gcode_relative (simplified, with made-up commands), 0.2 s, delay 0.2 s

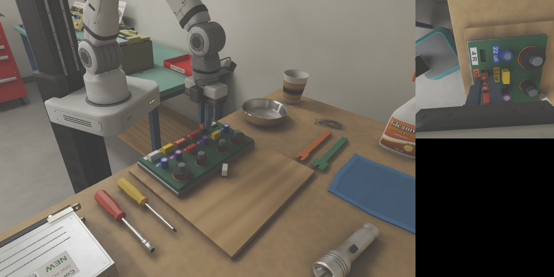R 499 -116 68, 0 0 -100, 93 -36 0, 13. Camera 743 -713 443, -30 77 -55, 92 38 2

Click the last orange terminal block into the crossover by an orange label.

G91 G1 X0.1 Y1.4 Z-3.6 A0.0 B0.0 C0.0 S0.0
